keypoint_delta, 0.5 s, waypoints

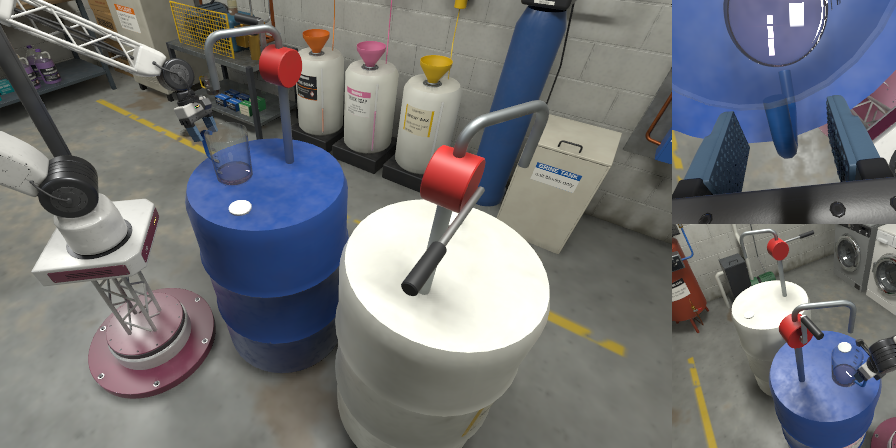R -427 613 1104, 30 94 -16, -47 0 -88, 60. Camera 1645, 0 68 74, 100 0 0

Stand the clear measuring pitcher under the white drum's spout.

R510524494482500465520500535
